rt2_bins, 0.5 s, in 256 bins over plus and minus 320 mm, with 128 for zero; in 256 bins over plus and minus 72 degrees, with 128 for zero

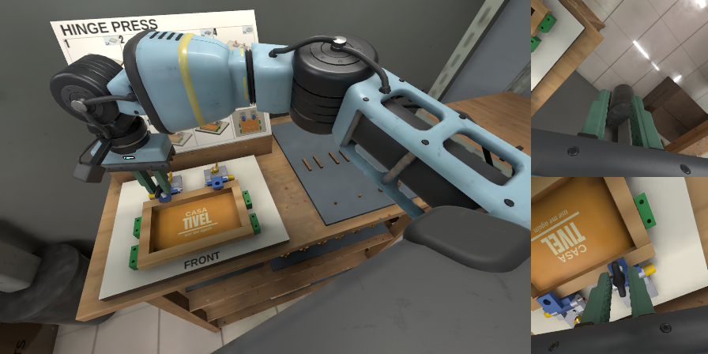R 537 52 93, 0 0 -100, 37 93 0, 20. L 401 308 244, 0 0 -100, -42 91 0, 25. Base. Head -26 48. Camera 198 -35 422, 60 -29 -74, -44 -90 0

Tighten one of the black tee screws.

0 128 128 128 128 128 128 254 128 128 128 128 128 128 197 128 128 128 128 128
